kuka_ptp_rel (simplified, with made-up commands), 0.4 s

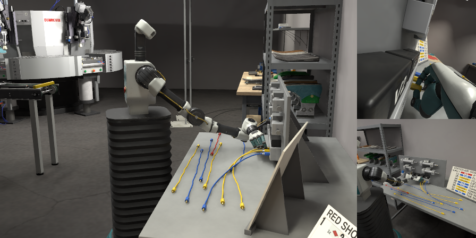R joints 45 10 30 -68 -82 129, 565 -511 56, 20 -63 -75, -40 -75 53, 1, tips 16 35 105, 18 58 108, 7 45 63, -10 43 56, -22 42 51. Torso joints 373. Base. Camera -255 -2206 651, 20 95 -22, 98 -21 -1

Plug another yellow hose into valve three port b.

PTP_REL {A1 1.20, A2 0.05, A3 -2.29, A4 -0.31, A5 0.54, A6 0.98}
GRIP(0.0)
SET_thumb({thumb_x -1.6, thumb_y -0.3, thumb_z 1.1})
SET_index({index_x -0.3, index_y -0.7, index_z -0.9})
